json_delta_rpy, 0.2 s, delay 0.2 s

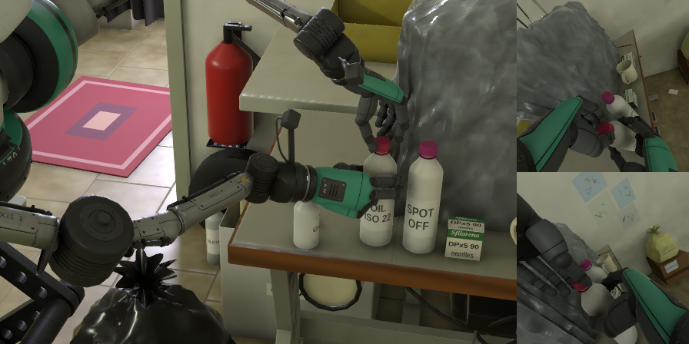R 639 300 132, 43 84 -32, 89 -45 2, 48, tips 18 15 124, 23 77 125, 7 77 125, -11 43 56, -22 42 51. L 636 301 199, 1 0 -100, -88 -48 -1, 16, tips 23 -33 123, 22 -67 125, 4 -62 125, -13 -60 122, -28 -62 109. Camera 723 -959 872, -20 84 -50, 98 22 -1

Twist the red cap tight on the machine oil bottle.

{"right": {"grip": 0.34}, "left": {"grip": 0.02}}
